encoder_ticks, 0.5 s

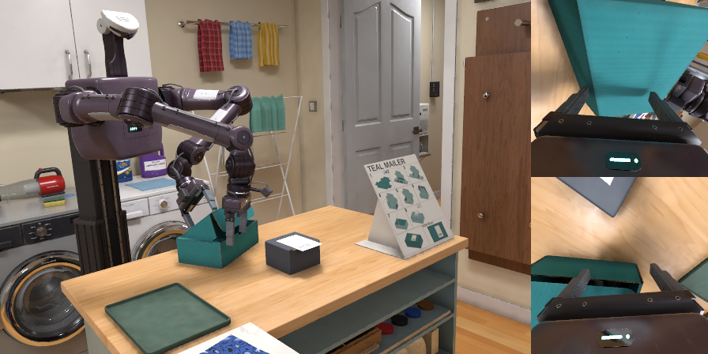R joints 91 11 -118 61 -71 18 130, 555 -109 942, -11 -3 -99, 21 -98 0, 110. L joints 90 14 -130 121 -21 -64 68, 402 -52 963, 66 -37 -65, 70 0 72, 110. Torso joints 833. Base. Camera 1214 -1204 1366, -44 88 -20, 90 44 -5
3088,2173,705,2744,1237,2255,3522,110,3077,2206,568,3427,1806,1323,2818,110,833,0,0,2048

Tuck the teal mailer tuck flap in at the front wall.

3109,2238,724,2883,1263,2173,3590,110,3052,2278,683,3398,1657,1501,2864,110,827,0,0,2048
